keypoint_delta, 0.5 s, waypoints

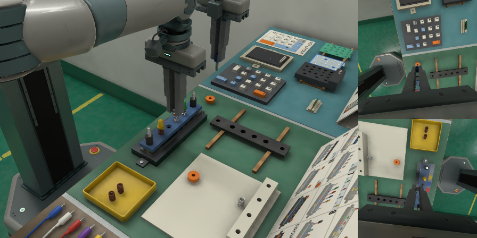R -7 505 661, 1 100 0, -81 1 59, 13. L 108 473 858, 0 100 0, 80 0 -59, 10. Base. Camera 622, 0 63 77, 100 0 0

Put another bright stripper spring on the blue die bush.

R485544515487501510507500495 L500500499492500507508500495 B500500500
